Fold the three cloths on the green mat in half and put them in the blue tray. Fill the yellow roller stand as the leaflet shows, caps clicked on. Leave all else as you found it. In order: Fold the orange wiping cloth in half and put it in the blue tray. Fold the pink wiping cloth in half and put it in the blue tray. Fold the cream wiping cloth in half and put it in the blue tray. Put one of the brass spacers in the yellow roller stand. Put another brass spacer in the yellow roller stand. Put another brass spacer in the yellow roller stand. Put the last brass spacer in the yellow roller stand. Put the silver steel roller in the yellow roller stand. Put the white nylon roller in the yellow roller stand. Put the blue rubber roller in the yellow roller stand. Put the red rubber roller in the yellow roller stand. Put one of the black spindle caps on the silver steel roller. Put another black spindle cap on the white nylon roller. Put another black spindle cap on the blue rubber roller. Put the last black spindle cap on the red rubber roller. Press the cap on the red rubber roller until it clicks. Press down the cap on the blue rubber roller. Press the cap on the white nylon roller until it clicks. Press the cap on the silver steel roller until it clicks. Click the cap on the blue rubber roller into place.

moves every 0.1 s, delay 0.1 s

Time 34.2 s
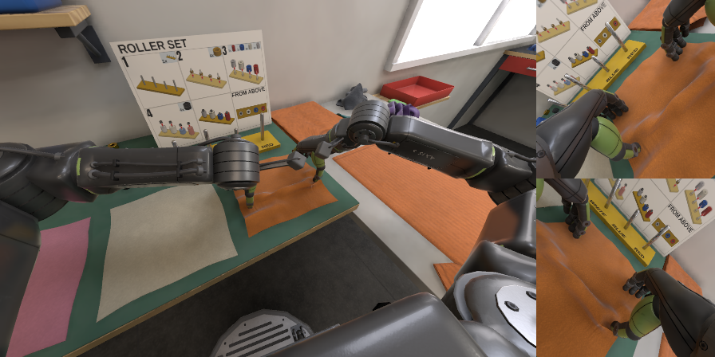C546 R529592348499600501436499577059t515511624i521583625m504585625r488582621l472582609e614559299 L487593327500600501521502402059t515490624i521416626m504416625r487415622l472414609e416546292 E483546

Rt500509500i500497500m500497500r500497500l500499500 Lt500498500i500503500m500503500r500503500l500503500
Rt501516499i500493500m500495500 Lt500494500m500501500r500506500l500505500
Rt501522497i500491499m500494499l500499500 Lt500499500i500500499r500503500l500503500
Rt501518497i500493499m500494499r500497500l500497500 Lt501491500i500504500m500502500r500505500l500504500
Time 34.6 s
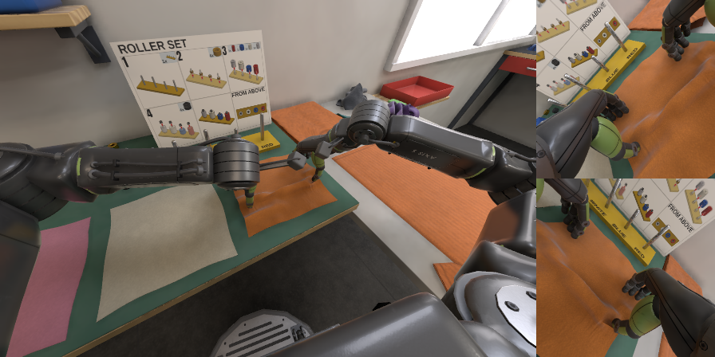C546 R529592348500600501436499577040t515523624i521576625m504580625r488579621l472581609e613559299 L487594327500600501521501402055t515488624i521418625m504418625r487420622l472418609e416546292 E483546

Rt501508499i500496500m500495500r500495500l500495500 Lt501500500i500501500m500501500r500501500l500501500
Rt500498501i500499500m500498501r500497500l500497500 Lt501493499i500504500m500502499r500503500l500503500
Rt499489502i500502500m500501501r500501500l500502500 L499502500t500499500i500501500m500501500r500499500l500499500
R500502499t499485502i500505500m500503500r500504500l500504500 Lt500492499i500504500m500502500r500504500l500503500
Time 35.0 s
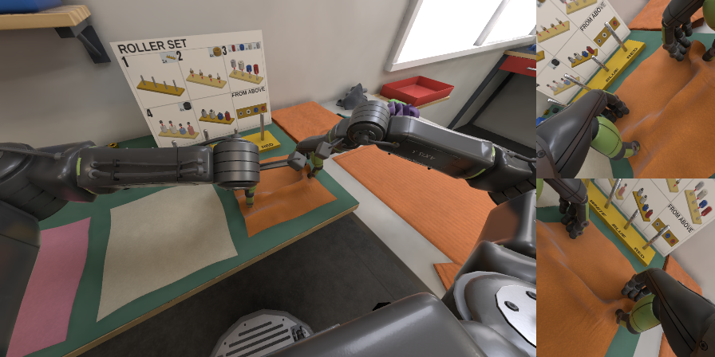C546 R529592348499600502436498577033t516528623i521575625m504577625r488576622l472578609e614559299 L487594327500600501521501402050t515486624i521422625m504420625r487422622l472420609e417546292 E483546

Rt499485501m500503500r500504500l500504500 Lt500499500i500499500m500501500r500498500l500498500
Rt500486501
Rt500487501 Lt500501500l500497500
Rt500488500
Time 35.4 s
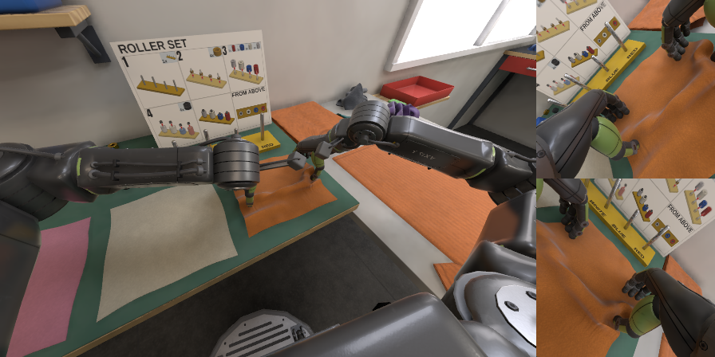C546 R529592349499600502437498577046t515518624i521579625m504579625r488580621l472582609e614559299 L487594327500600501521501402050t515485624i521421625m504421625r487421622l472419609e417546292 E483546

Rt500497500r500496500l501496500 Lt500499500r500504500l500504500
Rt500506500i500498500m500499500r500495500l501494500 Lt500494500i500503500m500501500r500505500l500506500
Rt500500501i500500501m500500501r500498500l500498500 L499502499t500499500i500501500m500499500r500502500l500502500
Rt500508500i500496500m500498500r500497500l500498500 Lt500492500i500504500m500502500r500502500l500502500
